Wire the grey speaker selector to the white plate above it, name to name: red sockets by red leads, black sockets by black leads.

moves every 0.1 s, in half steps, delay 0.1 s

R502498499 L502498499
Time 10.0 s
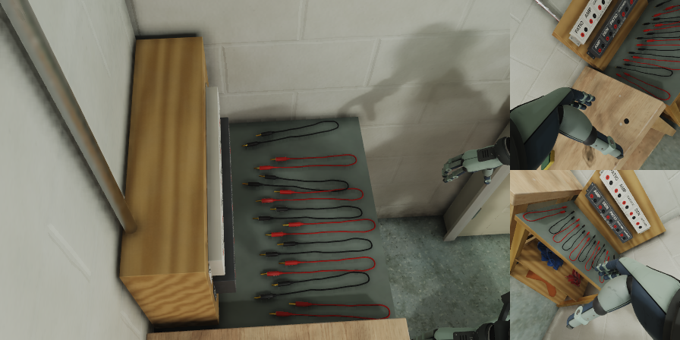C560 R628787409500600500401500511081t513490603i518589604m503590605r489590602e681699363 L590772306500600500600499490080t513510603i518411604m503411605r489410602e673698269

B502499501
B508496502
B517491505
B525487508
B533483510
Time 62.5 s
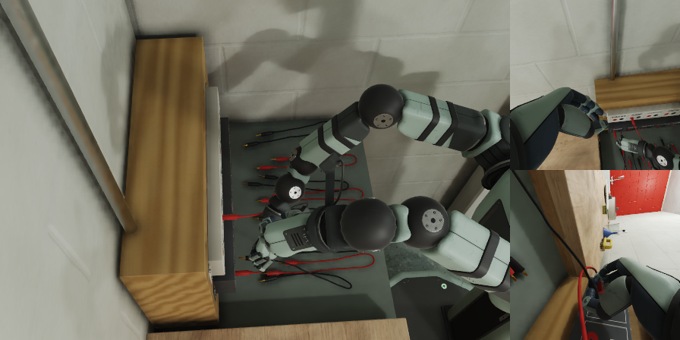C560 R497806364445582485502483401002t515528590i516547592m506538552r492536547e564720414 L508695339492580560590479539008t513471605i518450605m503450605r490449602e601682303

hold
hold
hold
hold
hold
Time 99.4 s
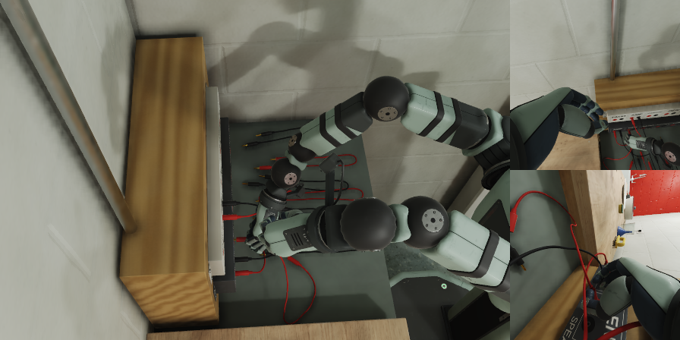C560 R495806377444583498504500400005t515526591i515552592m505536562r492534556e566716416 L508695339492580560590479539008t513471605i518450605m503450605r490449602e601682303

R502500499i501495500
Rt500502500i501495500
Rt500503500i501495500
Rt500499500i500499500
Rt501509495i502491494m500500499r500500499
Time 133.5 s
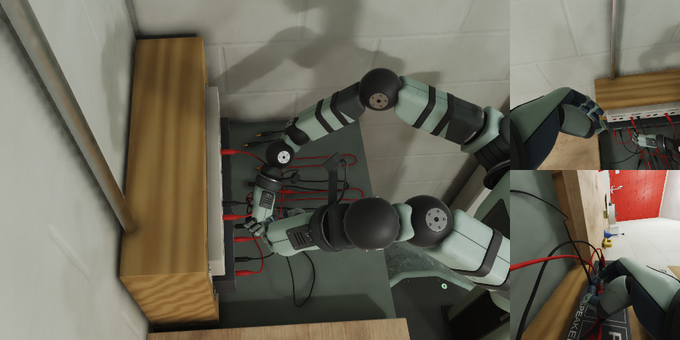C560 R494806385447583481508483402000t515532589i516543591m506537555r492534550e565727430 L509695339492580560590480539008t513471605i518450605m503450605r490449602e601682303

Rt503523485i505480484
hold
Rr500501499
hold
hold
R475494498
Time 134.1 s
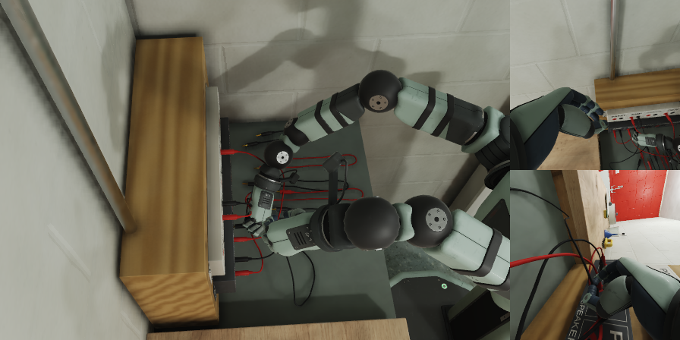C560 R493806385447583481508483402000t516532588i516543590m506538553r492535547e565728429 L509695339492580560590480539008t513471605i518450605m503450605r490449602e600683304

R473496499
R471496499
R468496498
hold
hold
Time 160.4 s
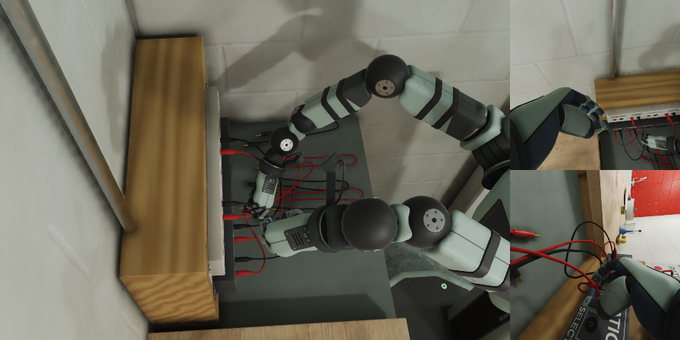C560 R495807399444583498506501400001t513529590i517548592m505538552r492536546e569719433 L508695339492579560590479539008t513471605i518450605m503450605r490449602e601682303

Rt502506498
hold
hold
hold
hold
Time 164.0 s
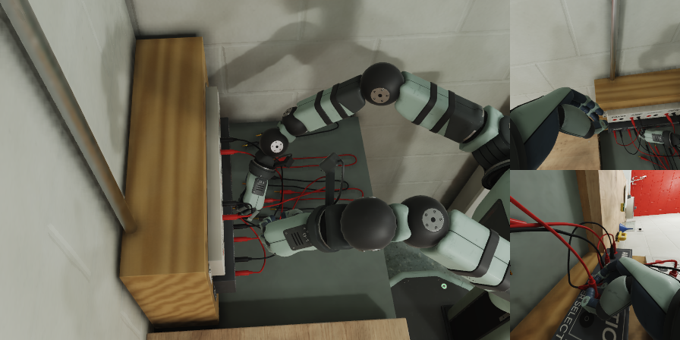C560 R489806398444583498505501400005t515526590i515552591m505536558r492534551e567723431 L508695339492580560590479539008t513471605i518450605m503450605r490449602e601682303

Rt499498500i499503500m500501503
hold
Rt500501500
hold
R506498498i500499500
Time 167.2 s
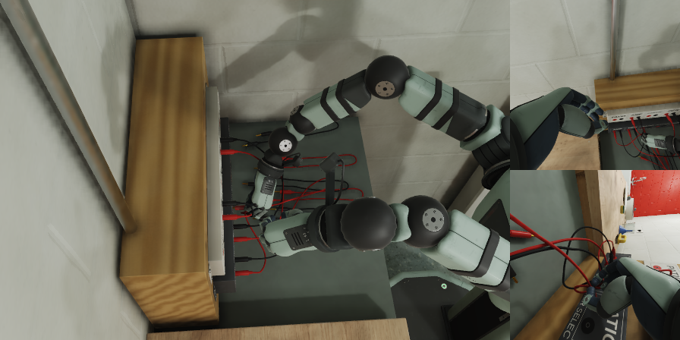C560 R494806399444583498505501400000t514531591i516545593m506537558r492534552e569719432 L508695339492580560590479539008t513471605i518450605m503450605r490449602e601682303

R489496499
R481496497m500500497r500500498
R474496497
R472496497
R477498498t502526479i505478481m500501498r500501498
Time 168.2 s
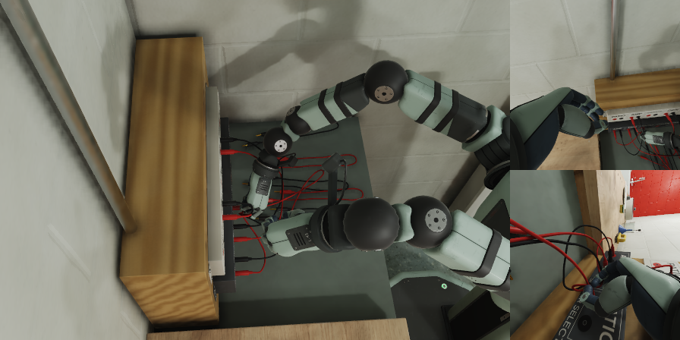C560 R492805398445584497506500400000t520530592i516543589m506538552r492535548e567722431 L509695339492580560590479539008t513471605i518450605m503450605r490449602e601682304

hold
hold
R492500500i505480485
R500500500t500523483i504484489m500500501r500500501
R502500499t497511493i501497497m500500503r500499504
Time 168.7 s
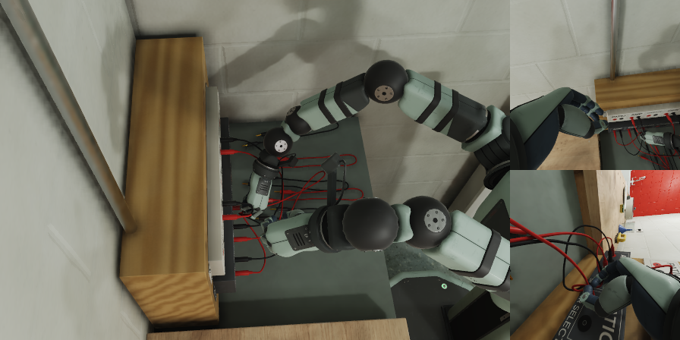C560 R492805398445583498505501400000t520529592i516542589m506538552r492536547e567722431 L508695339492580560590479539008t513471605i518450605m503450605r490449602e601683304

R504500499t495498498i498510502m500500506e502502508
R504496499t495493499i498513502m500499506r500498506
R506490498t495492500i498513503m500500505r500499506
R518482504t498494500i499506501
R534476512500500500500t499502499i500498500m500500503
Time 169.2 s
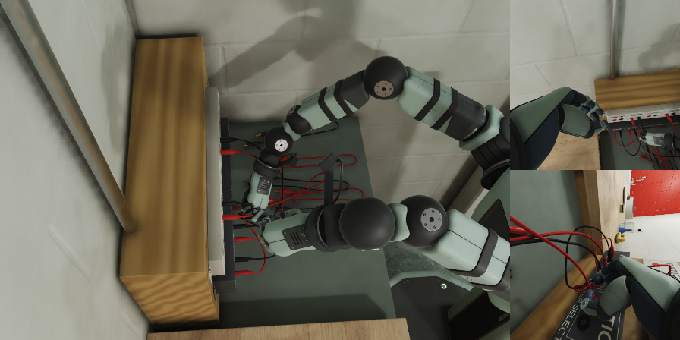C560 R492804398444583498505501400010t514524591i514556592m506537560r492534555e568720432 L508695339492580560590479539008t513471605i518450605m503450605r490449602e601682303

R553484529500498494500t500505500i500495500
R571494547501496487500i501495500
R579502558500494484500i501495500
R582506561502494483500i501495500
R583508563502494483500t500501500
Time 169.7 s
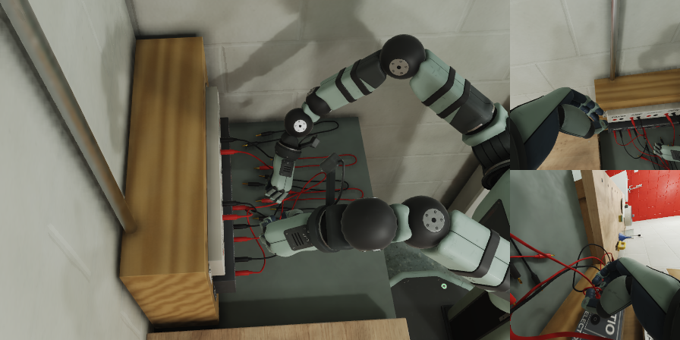C560 R510802410453588496508500400003t514528591i515550592m506537562r492534556e576711439 L508695339492580560590479539008t513471605i518450605m503450605r490449602e601682303

R580510561502494483500t500502500
R569524558503488487500
R558538555502482491500t501504497i501495497m500500499r500500499
R540550549499474498500t500501499i499500500m499500500r500500499
R525558541497468505500t500501500r499500500
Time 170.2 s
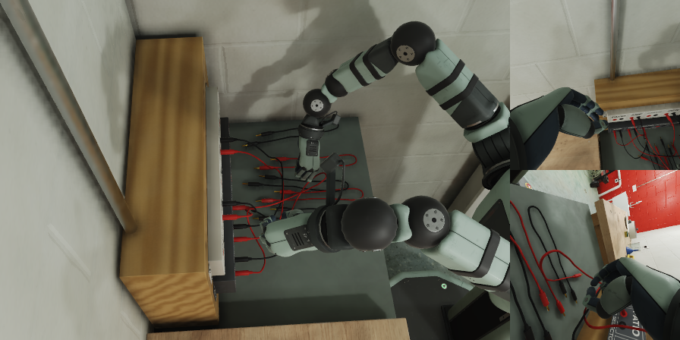C560 R529809426464593492520500402000t515531590i516545590m506537562r492534555e582711448 L508695339492580560590479539008t513471605i518450605m503450605r490449602e601682303

R516562535496464507500i499503501m500500501r500500501
R513562532496464507500
R512564528496466507500t500501500
R507564519496466507500t500498500i500502500
R495558489496468507500t500495500i499506500
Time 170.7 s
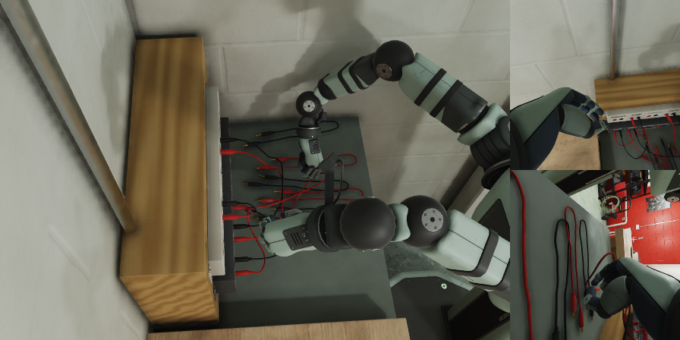C560 R532827435464590476552498415000t515531590i515547591m505537562r492534556e578731453 L508695339492580560590479539008t513471605i518450605m503450605r490449602e601682303

R481550453494472508500t500492500i499508500
R469530423493474506500t500494500i499506500
R465512406493474506500
R464504402493476506500
R467502407493478504500
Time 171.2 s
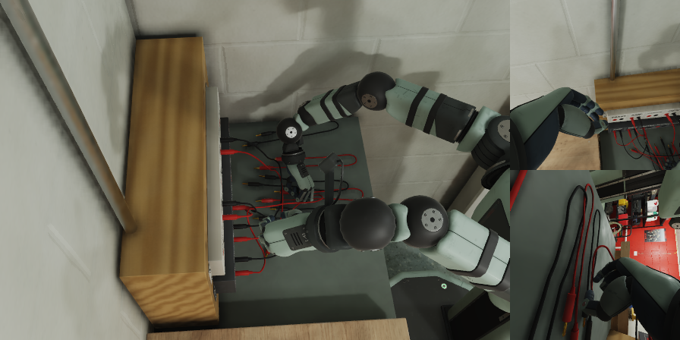C560 R525837418467586460574497432009t514524590i514555591m505537562r492534556e571750447 L508695339492580560590479539008t513471605i518450605m503450605r490449602e601682303

R470502419495480503500
R476502434495484503500
R482500449497488503500
R488500464499492502500
R497498480498496501500
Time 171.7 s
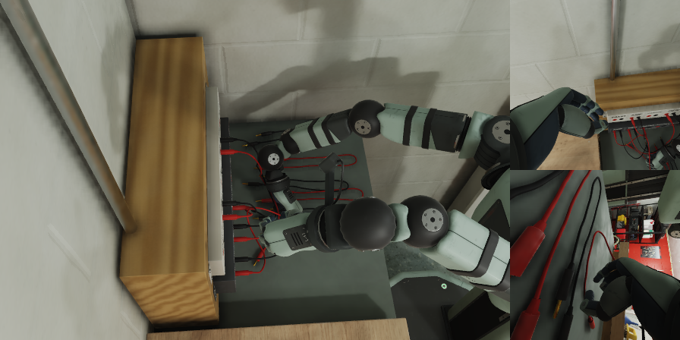C560 R517838399472583451583496445010t514524590i514555591m505537562r492534556e567761435 L508695339492580560590479539008t513471605i518450605m503450605r490449602e601682303

hold
hold
hold
hold
R503498497
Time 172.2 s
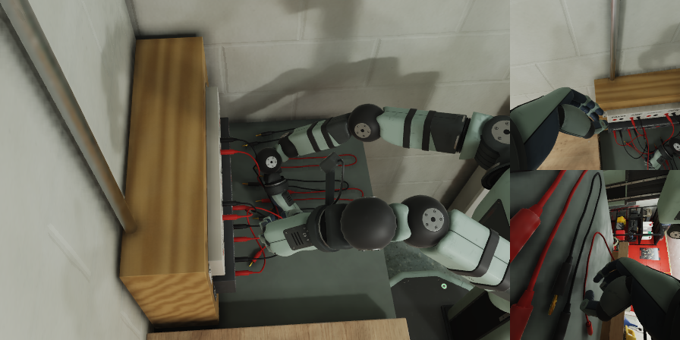C560 R517838398473582450584495446010t514524590i514555591m505537562r492534556e566763434 L508695339492580560590479539008t513471605i518450605m503450605r490449602e601682303

hold
R503496495500502500500t500502500i500498500
R505494486502514499500t500505500i500495500
R506492476506526498500
R507490471505532497500i501495500
R507492471505534497500i500496500e491438498
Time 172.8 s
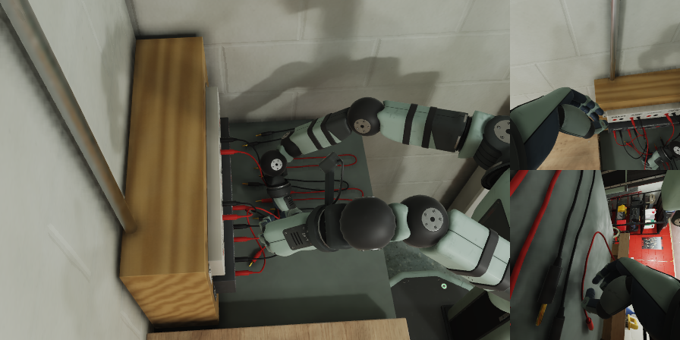C560 R517837395467584457576496435003t514528590i515551592m505537562r492534556e565757434 L508695340492580560590479539008t513471605i518450605m503450605r490449602e601682303

R505492474505536497500t500501500i500497500
R506492476505534497500t500501500i500498500
R503492474505534495500t500498500i500499500
R499494473505534495500t500505497i501494497m500500499r500500498
R497494474503534495500t500501500i500499500m499500500r500500499
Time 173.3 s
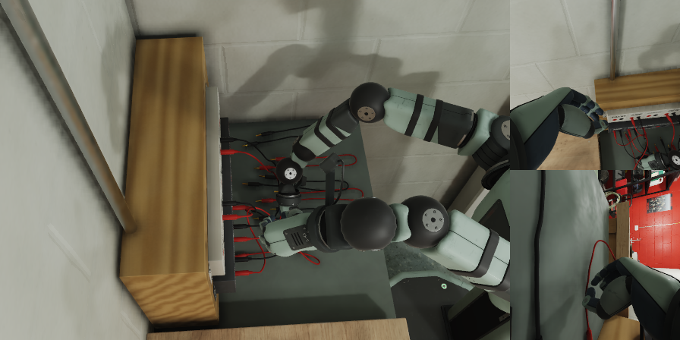C560 R517836389459587473550497413001t515529590i515548592m505537562r492534556e564742433 L508695339492580560590479539008t513471605i518450605m503450605r490449602e601682303

R491494475503530495500t500499501i499504501
R471498470500518500500t500493501i499509501m500500501r500500501
R452502467496506507500t500491500i499510500
R444506476492498510500t500493500
R444506486493494512500
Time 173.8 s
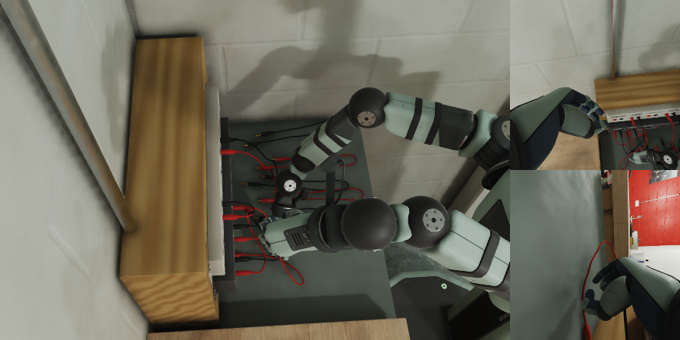C560 R508836381454587480534496406009t514524590i515554591m505537563r492534556e563741429 L508695339492580560590479539008t513471605i518450605m503450605r490449602e601682303

R456506491494494510500
R469502494496496507500
R484500496
hold
hold
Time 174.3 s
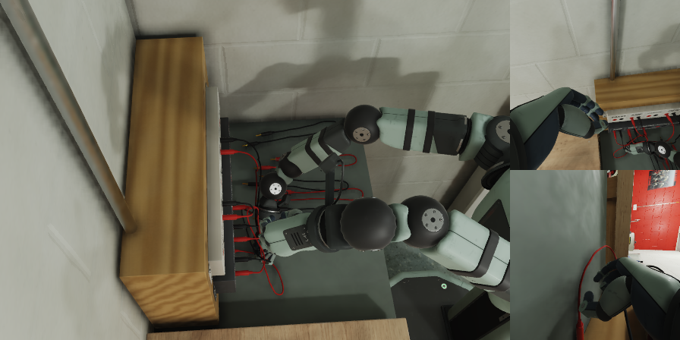C560 R499838379449583475537495407012t514522590i515557591m505537563r492534556e562753426 L508695339492580560590479539008t513471605i518450605m503450605r490449602e601682303

hold
hold
hold
hold
hold
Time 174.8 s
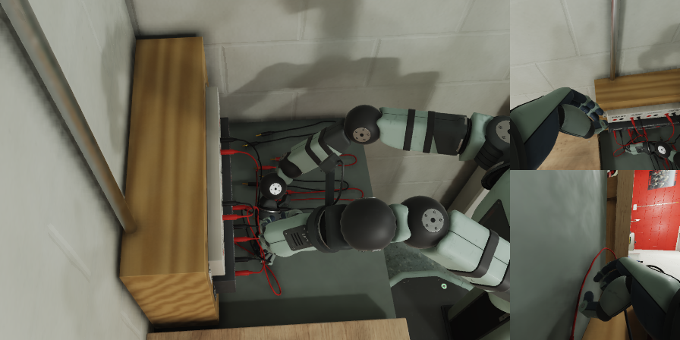C560 R499838379449582475537495407012t514522590i515557591m505537563r492534556e562753426 L508695339492580560590479539008t513471605i518450605m503450605r490449602e601682303

hold
R498498484500510500500t500503500i500497500
R492502469499520498500t500505500i500495500
R491506467501524498500
R494510470502526499500i501495500
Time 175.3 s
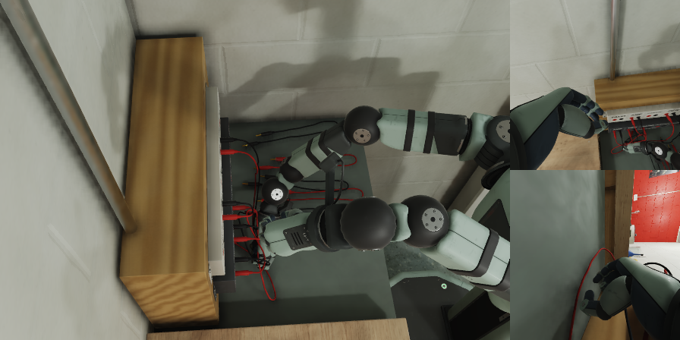C560 R497838376447583480528494404008t514525590i515553592m505537563r492534556e562752424 L508695339492580560590479539008t513471605i518450605m503450605r490449602e601682303

R497512482500520500500t500502500i501495500
R500512492500512500500
R504510499500508500500t500502500
R509506502500506500500t500502500
R522504511502508499500t501503500i500499500
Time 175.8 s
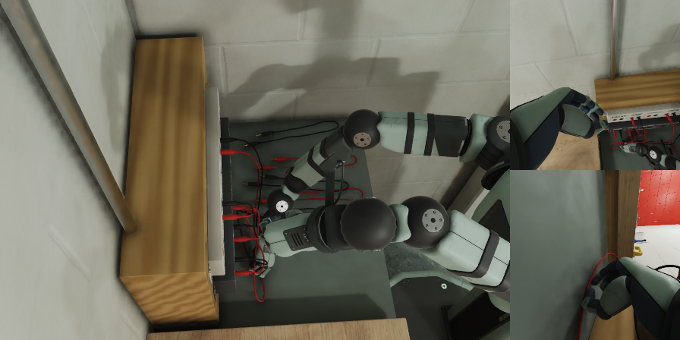C560 R496841373445583488513494401002t514528590i516548592m505537563r492534556e561752422 L508695339492580560590479539008t513471605i518450605m503450605r490449602e601682303

R536502519502510499500t501499500
R551502530500516500500t502504498i501494497m500500498r500500499
R564502537500520500500t502500501i499500500m500500499r500499500e511474543
R569500542500520500500t502501500i500499499r500500499
R569500542499520498500t501500502i499503502m500500501r500500501
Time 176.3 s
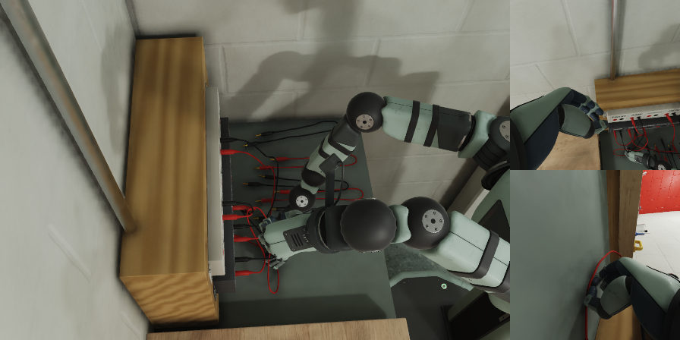C560 R508842380444583496500495400000t514532589i516545591m505537562r492534555e562745428 L508695339492579560590479539008t513471605i518450605m503450605r490449602e601682303

R568500538499520498500r500501500
R571500533500520500500r500500501
R574500530500514500500t502499502
R574502528500510500500
R575502524502508499500e520508538
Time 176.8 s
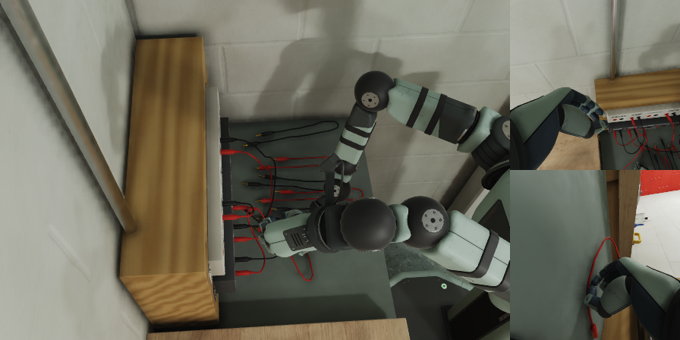C560 R527841390444583505483495402000t514533590i515547592m505537562r492534556e567740439 L508695339492580560590479539008t513471605i518450605m503450605r490449602e601682303

R578502521502508499500t502498501r500500499e520510538
R578502521500508500500
R577502517500508500500
R577502502500508500500
R570502483500508500500t503498501
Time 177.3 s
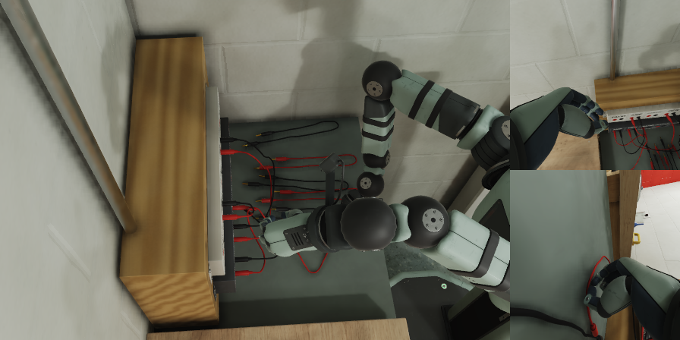C560 R549841394445583510475495403000t514532591i515547592m505537562r492534555e574745451 L508695339492580560590479539008t513471605i518450605m503450605r490449602e601682303

R549502458500508500500
R524502434500508500500
R500502423500506500500
R484502424500506500500
R473504429500506500500t504503499e469502440
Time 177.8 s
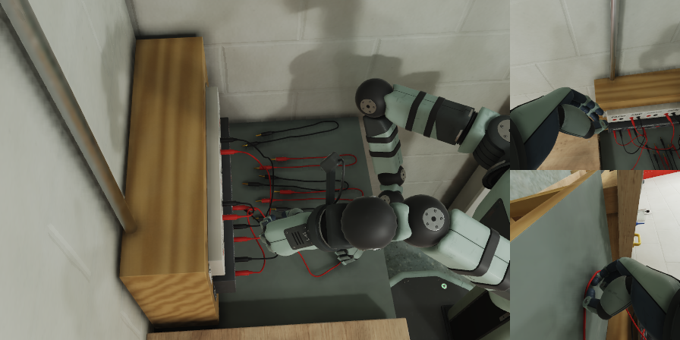C560 R554841381446583514468495405001t513528592i515547592m505537562r492534555e569752444 L508695340492580560590479539008t513471605i518450605m503450605r490449602e601682303

R469504438500506500500t504504499e476498448
R471502452498506501500t504505499
R476500465498504501500t504505499
R483492482t503505499
R485480498t503504499
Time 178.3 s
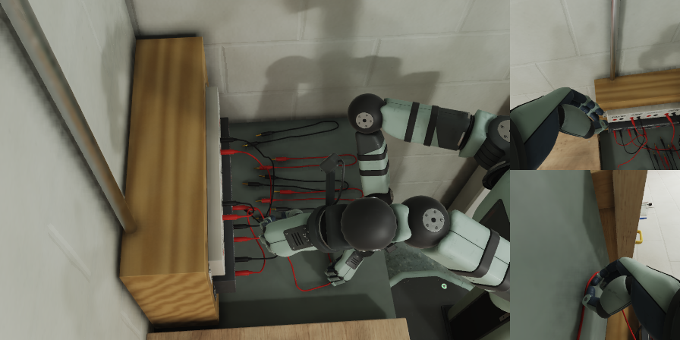C560 R547841368447583517464495407000t516531591i515547592m505537562r492534555e564751432 L508695339492580560590479539008t513471605i518450605m503450605r490449602e601682303

R491468513500504500500t500501500
R499464521500508500500t498499500
R502476514t497498500
hold
hold
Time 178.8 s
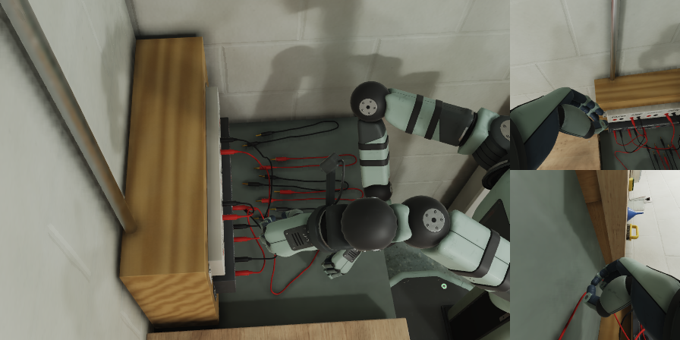C560 R545834371447583518460495408000t515532590i515547592m505537562r492534555e565744435 L508695339492580560590479539008t513471605i518450605m503450605r490449602e601682303

hold
R502498499
R502498501500502500500
R504496507499516498500
R505496511499530496500e503514510
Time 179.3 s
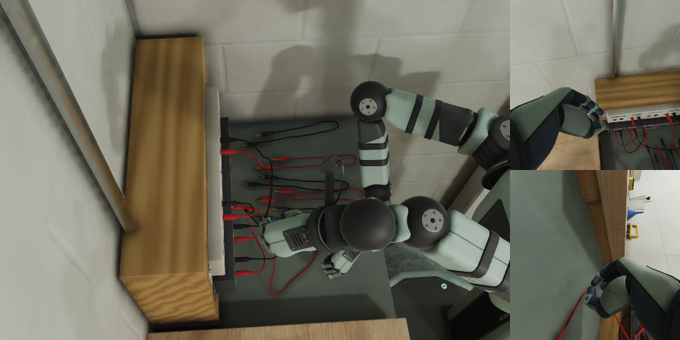C560 R545834372448583520458495409000t515532590i515547592m505537562r492534555e565744435 L508695339492580560590479539008t513471605i518450605m503450605r490449602e601682303

R503494512499532496500e507528519
R503494512499532498500e513552526
R503494510498528499500e522572529
R501496510499522498500e523578523
R501498510499518498500e524580512
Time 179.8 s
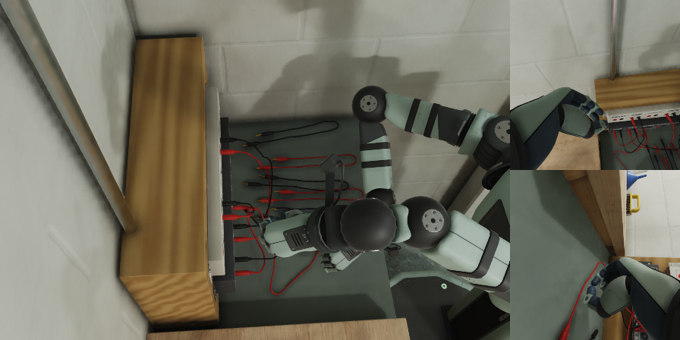C560 R546833375458585531434495425000t515532590i515547592m505537562r492534555e568754441 L508695339492580560590479539008t513471605i518450605m503450605r490449602e601682303

R502496506500516500500e530594502
R501494502500514500500
R501492502500514500500
R501494504500514500500
R500496508500514500500
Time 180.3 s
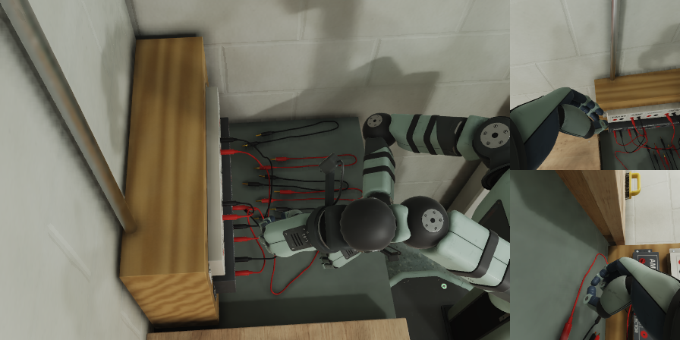C560 R546832377465586536423496436000t515532590i515547592m505537562r492534555e584789440 L508695339492580560590479539008t513471605i518450605m503450605r490449602e601682303

R501496512500514500500e573586470
R503496512500514500500e564568468
R503494510500520500500e559552474
R501492512499530498500e556542477
R503494518498536499500e540528481
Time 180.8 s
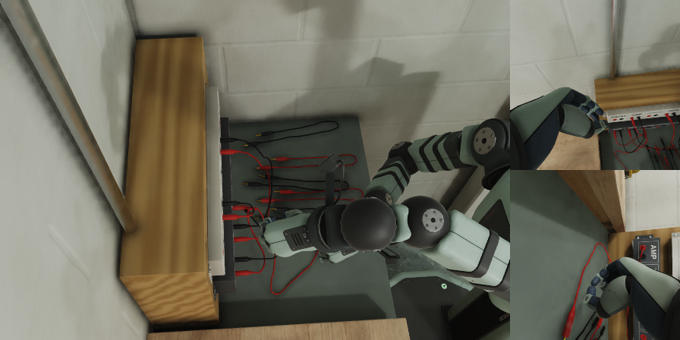C560 R546832379471587541414496449000t515532590i515547592m505537562r492534555e599805434 L508695339492580560590479539008t513471605i518450605m503450605r490449602e601682304

R503494518498536499500e520514490
R502494516498536499500e505504497
R502496516496536499500e496498501
R502496516496536499500t500496500i500504499e490494503
R503498518498536499500t500493500i499507499e486492504
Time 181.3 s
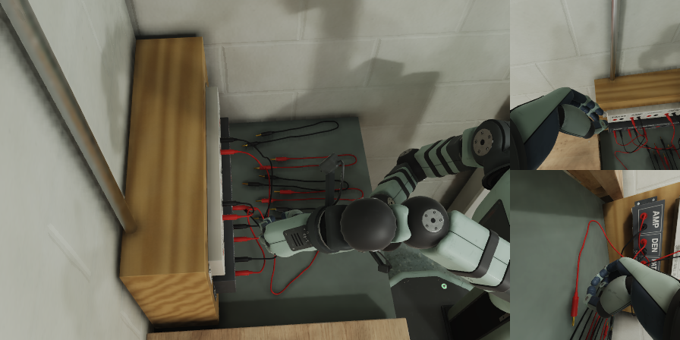C560 R547831385489589545402497481000t515532590i515548592m505537562r492534555e605810431 L508695339492580560590479539008t513471605i518450605m503450605r490449602e601682304

R503508526502526501500t500491501i499509500e481482522
R502522539512512505500t500493500e475466546
R501530541516504506500e474462548
R500530531513500503500e476466533
R500518516509500502500e484478517
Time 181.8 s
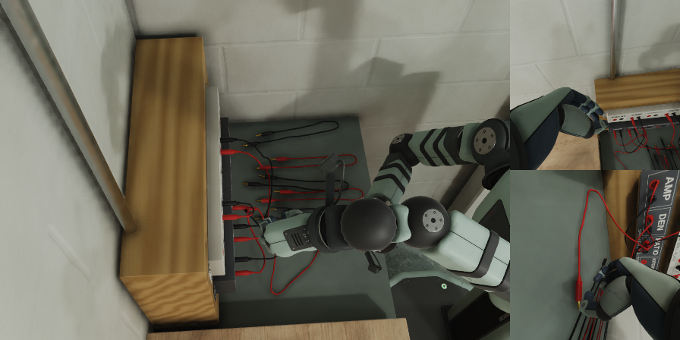C560 R547836394494584553400495497012t515522590i514557592m505537562r492534555e600803439 L508695339492580560590479539008t513471605i518450605m503450605r490449602e601682303

R502506506
hold
hold
R501500498
R501510498500496500500
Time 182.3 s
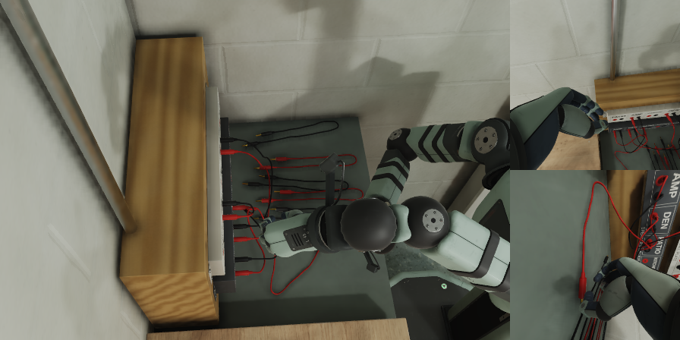C560 R547838395494583556400494497012t515522590i514557592m505537562r492534555e598800442 L508695339492580560590479539008t513471605i518450605m503450605r490449602e601682303

R501518498500494500500
R502518499
R504516499t500501500i500498500
R502510499t500505500i501495500
R502504499
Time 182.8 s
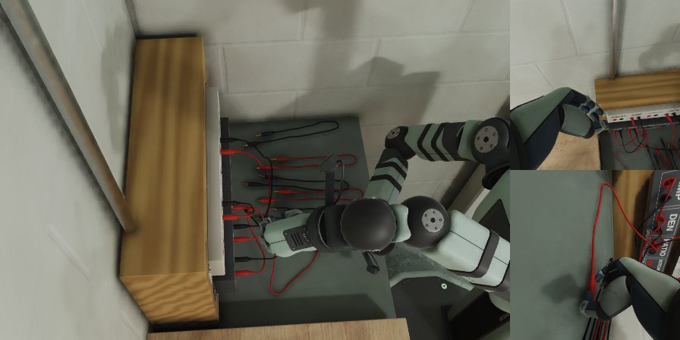C560 R547842395492583555400494495011t514522590i514556592m505537562r492534555e597799442 L508695339492580560590479539008t513471605i518450605m503450605r490449602e601682303

R502504499i501495500
Ri500495500
Ri500495500
Rt501502501i501495500
Rt501503501i501495500
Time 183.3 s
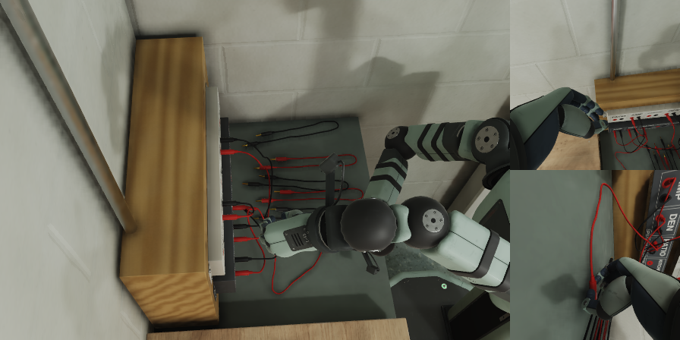C560 R547842395492583555400494495005t514526590i515551592m505537562r492534555e596799442 L508695339492580560590479539008t513471605i518450605m503450605r490449602e601682303

Rt501500500i500498499
R504506501501498498500t501503498i500495497m500500498r500500499
R502506501t502507496i502492495m500500497r500500497
hold
Rt502509497i501492497m500500497
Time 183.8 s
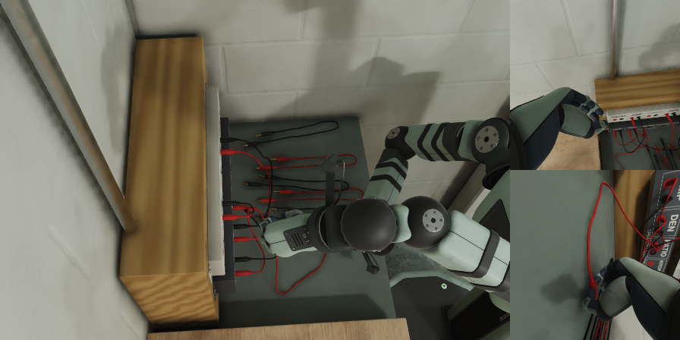C560 R547842395493583556400495494002t514528589i516548590m505537560r492534553e596799442 L508695339492580560590479539008t513471605i518450605m503450605r490449602e601682303

R504504499500500500500r500500498
Rm500500497r500500498
Rr500500498
hold
R502502501t503509496m500500498r500500498
R503488505508496500500t503512494i502489495m500500498
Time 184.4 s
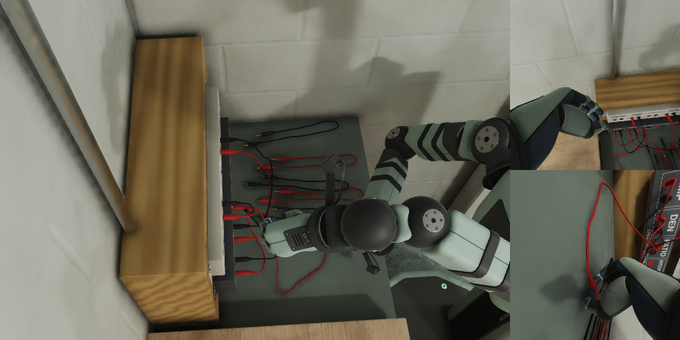C560 R547842395492583555400495494002t513528590i515548591m505537556r492534550e596799442 L508695339492580560590479539008t513471605i518450605m503450605r490449602e601682303

R505470509519490501500m500500498r500501498
R504450507526484503500t502511495i502491495m500500498
R507442502528482505500t502506498i500495498m500501498r500501499
R507444496518478506500i499495498
R505452488503472505500r500501499
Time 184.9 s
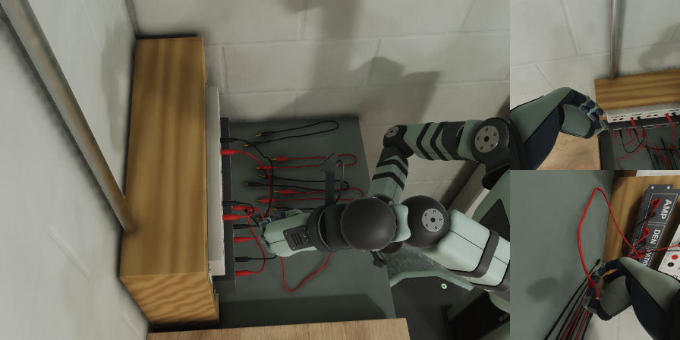C560 R548831397482571568402495480001t514528590i517548592m505537553r492535548e595798443 L508695339492580560590479539008t513471605i518450605m503450605r490449602e601682303

R503458487493468506500
R505460486489466505500e503474536
R504460484486466504500
R504462482486466502500
R502460483488466501500
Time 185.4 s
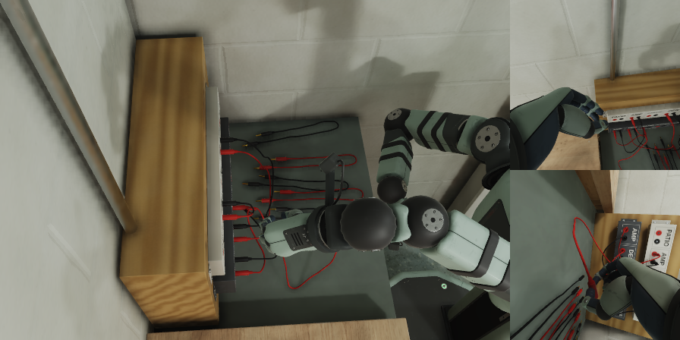C560 R547820393460575553413488452002t515528590i516548592m505538553r492536547e595791451 L508695339492580560590479539008t513471605i518450605m503450605r490449602e601682303

R500460485488466501500
R499468490489472499500
R497474490491478498500
R500476485494478500500e478470504
R498476492497480497500e454458490
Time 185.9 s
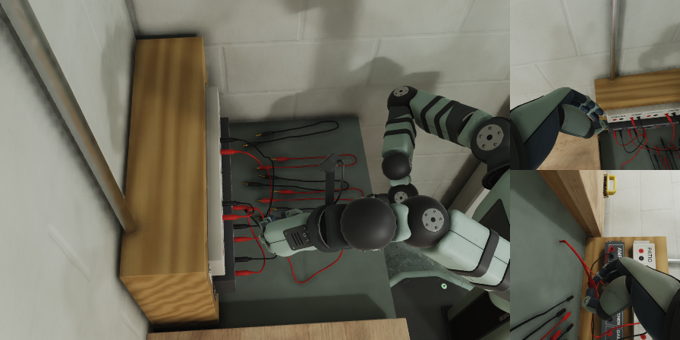C560 R546811389449579533429482432002t515528590i516548592m505538553r492536547e597780461 L508695339492580560590479539008t513471605i518450605m503450605r490449602e601682303

R492474502504478491500t501507496e464440505
R491470505507472486500t502509495i501493496e495434526
R489468507509468485500t501507496i500494497e513446532
R488466509509468487500t501506497i500495498
R487466507509468487500
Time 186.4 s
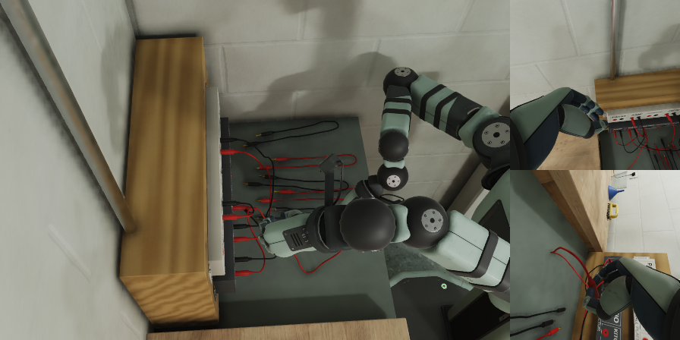C560 R543804390450583523447492415002t515528590i515548592m505538553r492536547e592766465 L508695339492580560590479539008t513471605i518450605m503450605r490449602e601683304

R486468504509468487500
R484464502508470490500
R481454497501476496500e497466503
R478432487488490507500e505466509
R477416477476498512500e506470509
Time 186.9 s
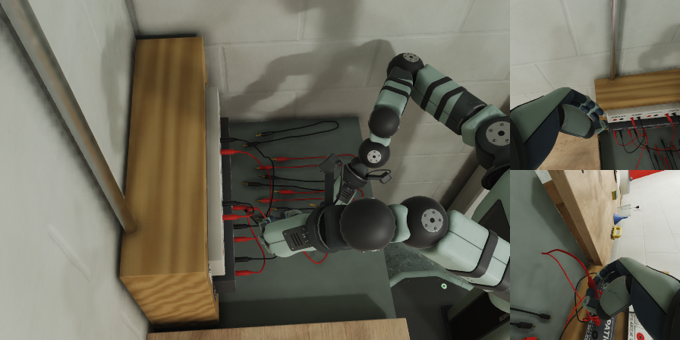C560 R538793390451586514470498405002t515528590i515548592m505538553r492536547e592756468 L508695339492580560590479539008t513471605i518450605m503450605r490449602e601683304

R486426473483492507500e494474500
R492444471496482501500
R496454468505474497500
R498460469512468493500
R499464467514466492500e458462466
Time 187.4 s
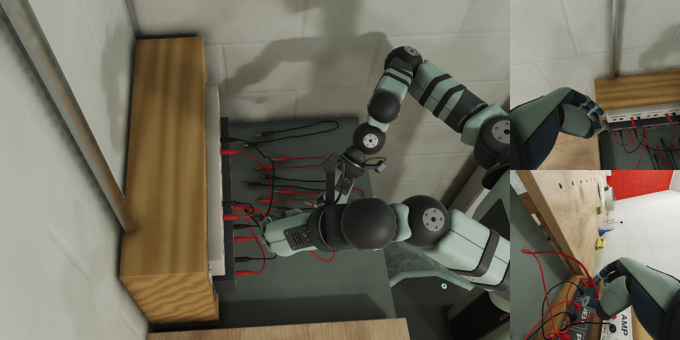C560 R534776383448586500485491401002t515528590i515548592m505538553r492536547e589749466 L508695339492580560590479539008t513471605i518450605m503450605r490449602e601682303

R497468464515470494500e456458460
R487472458512476497500e459454455
R474476449509482502500e458462451
R451486439503494510500t501507497i501494497e454484442
R432498431497504513500e452502438
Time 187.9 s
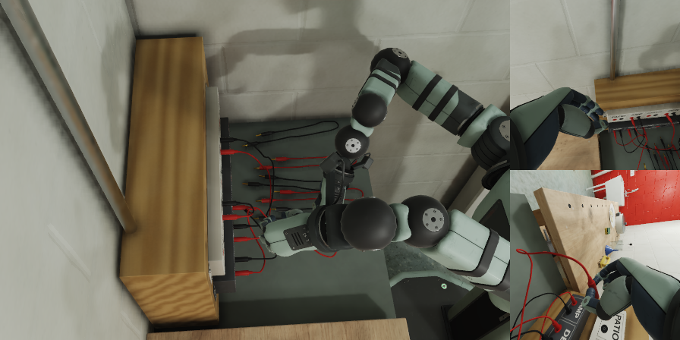C560 R529768371451587497508502400002t515528590i515548592m505538553r492536547e577738455 L508695339492580560590479539008t513471605i518450605m503450605r490449602e601682304

R419502437495506512500t501509496i501493496e459504439
R414502448496502509500t501510495i502491495e462506436
R410504464497498505500t501511494i502490494e469500440
R411508478499496502500t502512493i502489493e474492441
R424514487501496502500t502514493i502488493e477500444
